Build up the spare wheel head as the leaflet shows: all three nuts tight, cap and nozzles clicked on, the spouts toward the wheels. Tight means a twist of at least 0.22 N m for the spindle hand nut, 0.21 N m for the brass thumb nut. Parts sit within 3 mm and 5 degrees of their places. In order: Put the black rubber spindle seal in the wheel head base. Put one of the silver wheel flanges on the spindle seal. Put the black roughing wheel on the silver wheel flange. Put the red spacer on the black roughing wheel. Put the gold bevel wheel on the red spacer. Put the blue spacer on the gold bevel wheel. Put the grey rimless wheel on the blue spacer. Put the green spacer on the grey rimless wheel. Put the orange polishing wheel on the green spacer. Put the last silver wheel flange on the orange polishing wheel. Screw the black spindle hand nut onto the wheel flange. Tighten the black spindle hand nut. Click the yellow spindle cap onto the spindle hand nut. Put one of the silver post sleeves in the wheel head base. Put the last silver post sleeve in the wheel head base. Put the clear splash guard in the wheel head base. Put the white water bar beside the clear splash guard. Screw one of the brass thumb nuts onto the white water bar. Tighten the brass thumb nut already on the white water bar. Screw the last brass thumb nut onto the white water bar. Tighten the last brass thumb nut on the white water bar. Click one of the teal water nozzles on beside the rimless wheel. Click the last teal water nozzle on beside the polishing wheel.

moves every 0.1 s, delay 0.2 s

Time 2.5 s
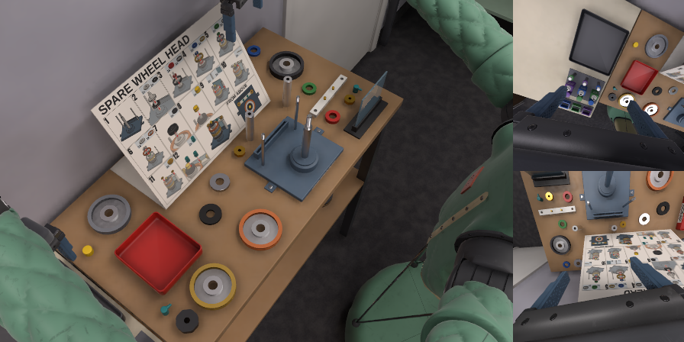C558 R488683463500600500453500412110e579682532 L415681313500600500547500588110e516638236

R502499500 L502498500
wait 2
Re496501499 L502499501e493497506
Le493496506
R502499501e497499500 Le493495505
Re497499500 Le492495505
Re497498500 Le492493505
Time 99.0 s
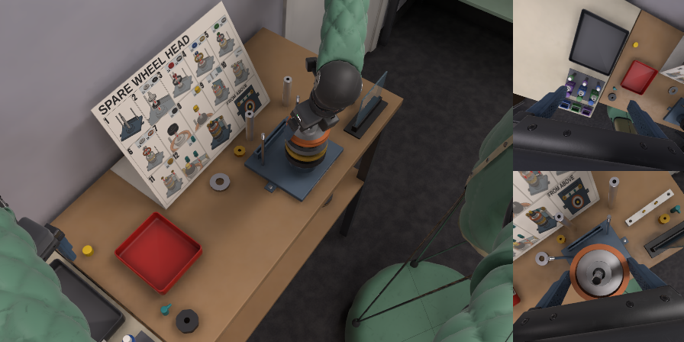C558 R523723422482594529585500553099e563635523 L414682313500600500547500588110e506593229

R502500500500500500500
hold
hold
hold
R501498501
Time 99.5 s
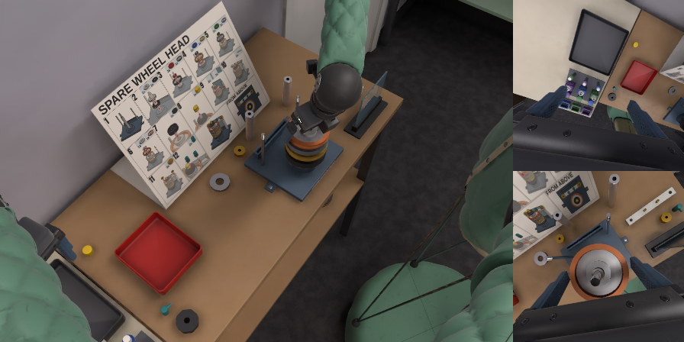C558 R523724422482594529585500553110e563636523 L414681313500600500547500588110e506592229

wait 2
R501499501
hold
R501499500
hold
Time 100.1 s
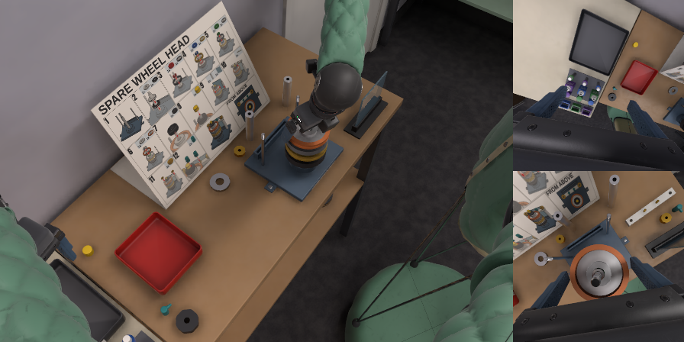C558 R523724423482594529584500553110e563636524 L414681313500600500547500588110e506592229

R502498500
R503493499
R503485496
R504475492e495485494
R502468487499500500496
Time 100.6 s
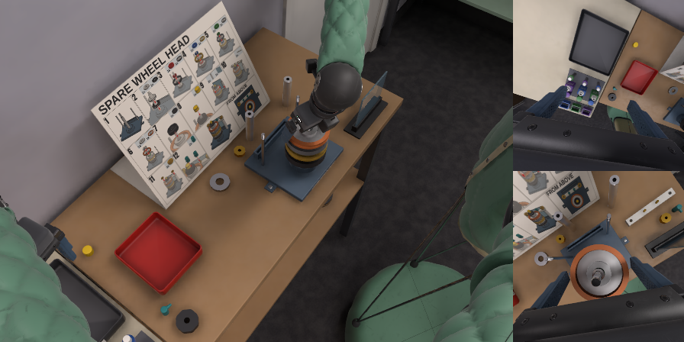C558 R523723422482594529584500553110e563635524 L414682313500600500547500588110e506593229

R494469483498500499500
R485474481497500498494
R472481478496500497500
R463490477495500497492e480503480
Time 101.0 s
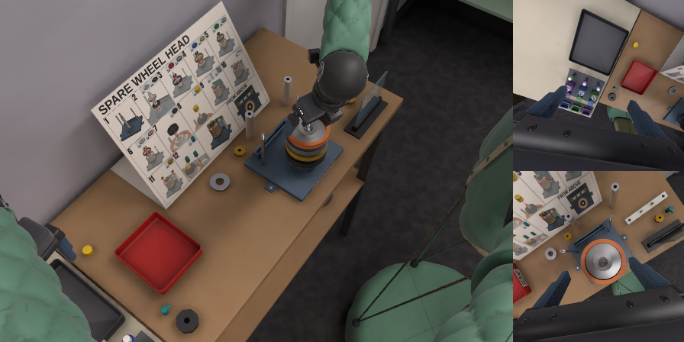C558 R522712417482594527584501554106e561628521 L415681313500600500547500588110e506592229

R458500479494500497500e480510480
R456509482494500497493e481519482
R458519487494500497500e483525484
R461526493494500497492e487528488
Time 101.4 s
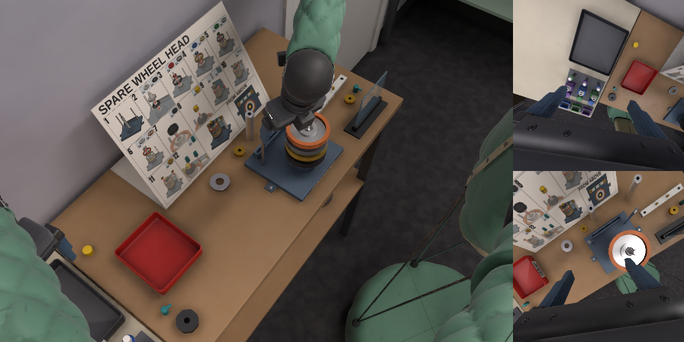C558 R507707407487597521585500553092e553628513 L414682313500600500547500588110e505592230

R464536499493500497500e490535491 Le492502508
R467543504493500497493e493539493 Le492500508
R470547507493500497500e494541492
R472549508494500497495e495539492
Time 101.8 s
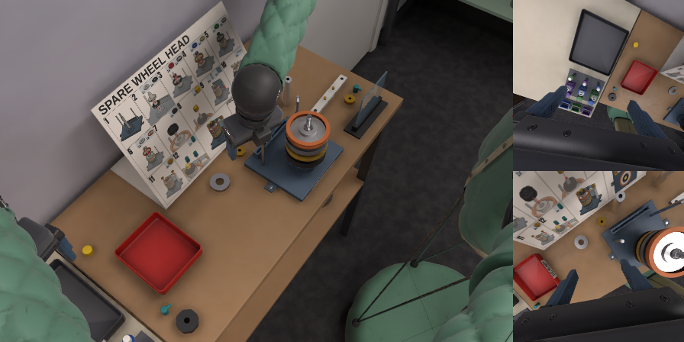C558 R489719403493599512585500553077e548639508 L414682313500600500547500588110e506593229

R476545507495500498500
R481540505496500498500
R488533504497500499500
R493526503498500500500
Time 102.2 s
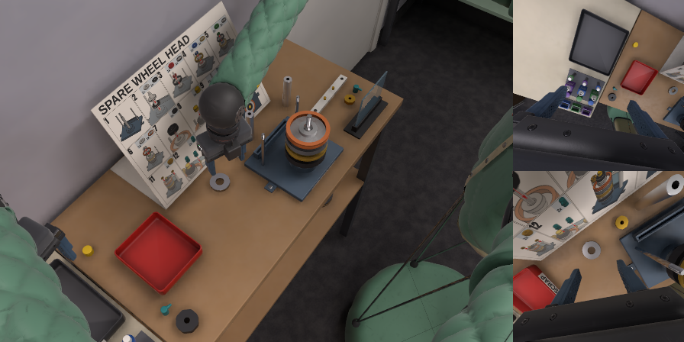C558 R476739406498600503585500553065e547654506 L414682313500600500547500588110e506593229

R498516502
R501508501500500500503
hold
hold
